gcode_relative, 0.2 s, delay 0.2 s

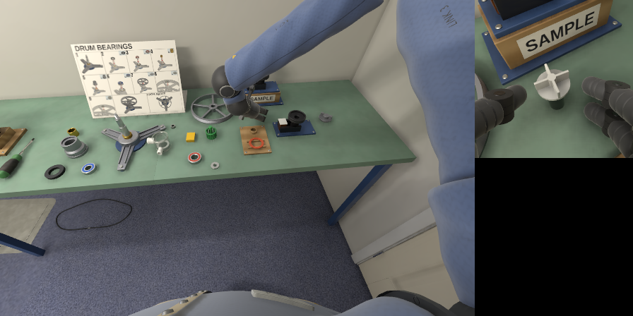R 883 -68 37, 72 -24 -65, -43 -89 -15, 61, tips 0 -41 176, 15 39 178, -15 46 178. Base. Camera 134 -3 606, 64 0 -77, 0 -100 0

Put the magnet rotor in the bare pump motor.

G91 G1 X2.2 Y-1.8 Z3.7 A1.1 B6.1 C3.2 S58.9
M100 (middle) 0.0 -4.2 -0.5
